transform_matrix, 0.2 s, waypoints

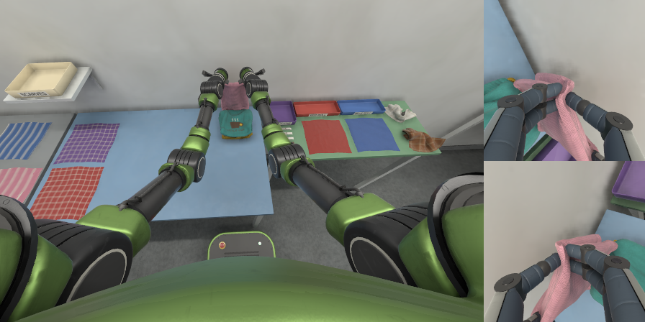R 899 -62 1006, 69 0 -72, -65 -42 -63, 3, tips 0 -11 143, 12 9 144, -12 10 145. L 897 67 1005, 69 1 -72, 66 -43 62, 2, tips 0 9 142, 12 -10 145, -12 -10 145. Base. Camera 101 -3 1604, 47 -2 -88, -4 -100 0
right matrix: 0.304 -0.654 0.693 0.899 -0.906 -0.423 -0.001 -0.062 0.294 -0.627 -0.721 1.006; gripper: 0.003; thumb: 0.000 -0.011 0.143; index: 0.012 0.009 0.144; middle: -0.012 0.010 0.145
left matrix: 0.300 0.658 0.691 0.897 0.905 -0.426 0.013 0.067 0.303 0.621 -0.723 1.005; gripper: 0.002; thumb: 0.000 0.009 0.142; index: 0.012 -0.010 0.145; middle: -0.012 -0.010 0.145
base: 0.000 0.000 0.000

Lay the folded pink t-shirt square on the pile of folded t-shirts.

right matrix: 0.308 -0.652 0.692 0.890 -0.904 -0.428 -0.001 -0.062 0.297 -0.625 -0.721 0.996; gripper: 0.001; thumb: 0.000 0.005 0.135; index: 0.012 -0.004 0.139; middle: -0.012 -0.002 0.139
left matrix: 0.299 0.657 0.692 0.889 0.904 -0.427 0.013 0.067 0.304 0.622 -0.722 0.996; gripper: 0.000; thumb: 0.000 -0.007 0.135; index: 0.012 0.003 0.139; middle: -0.012 0.003 0.139
